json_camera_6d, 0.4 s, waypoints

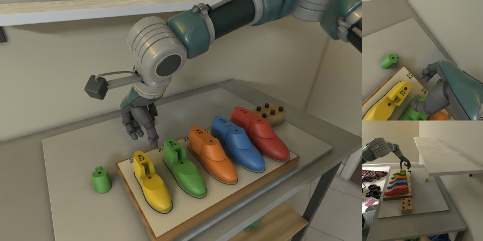R -81 39 494, 18 86 48, -65 -26 71, 51, tips 15 13 124, 24 79 126, 6 80 125, -10 40 66, -21 39 60. Base. Camera 1226, -1 -84 -54
{"arm": {"position": [-0.081, 0.039, 0.494], "rotation": [-0.736, 0.440, -0.515, -0.654, -0.264, 0.709], "gripper": 0.051, "thumb": [0.015, 0.013, 0.124], "index": [0.024, 0.079, 0.126], "middle": [0.006, 0.080, 0.125], "ring": [-0.010, 0.040, 0.066], "little": [-0.021, 0.039, 0.060]}, "base": [0.000, 0.000, 0.000]}

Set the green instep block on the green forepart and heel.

{"arm": {"position": [-0.122, 0.049, 0.491], "rotation": [-0.395, 0.543, -0.741, -0.894, -0.042, 0.446], "gripper": 0.052, "thumb": [0.015, 0.013, 0.124], "index": [0.024, 0.080, 0.126], "middle": [0.006, 0.080, 0.125], "ring": [-0.010, 0.040, 0.066], "little": [-0.021, 0.039, 0.060]}, "base": [0.000, 0.000, 0.000]}
